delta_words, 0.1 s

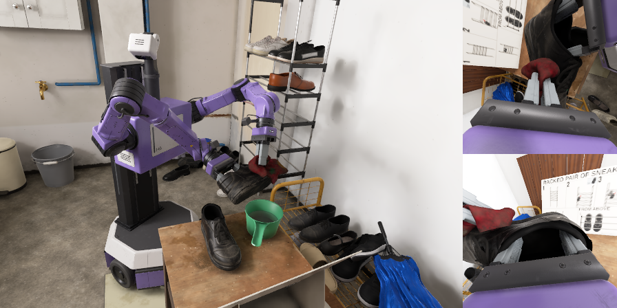R 60 512 846, 74 27 -62, -65 7 -75, 75. L 135 454 897, -6 89 -46, -41 40 82, 11. Base. Camera 1277, 3 43 90, 100 -6 0

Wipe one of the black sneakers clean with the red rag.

R up 1 tipright 1 open 19 L left 49 down 4 near 64 tipaway 0 close 5 B500500500
